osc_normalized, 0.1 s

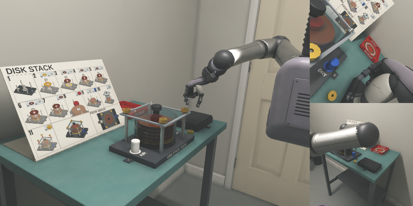R 418 -136 133, 0 1 -100, 100 -6 0, 19, tips 12 17 105, 13 61 106, 5 37 62, -8 34 55. Base. Camera 33 727 388, 52 -81 -27, -83 -55 5

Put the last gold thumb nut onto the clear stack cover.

[0.004, -0.006, -0.140, 0.000, 0.000, 0.000, 0.53, 0.000, 0.000, 0.000, 0.000, 0.000, 0.000, 0.000, 0.000, 0.000, 0.000, 0.000, 0.000, 0.000, 0.000, 0.000]
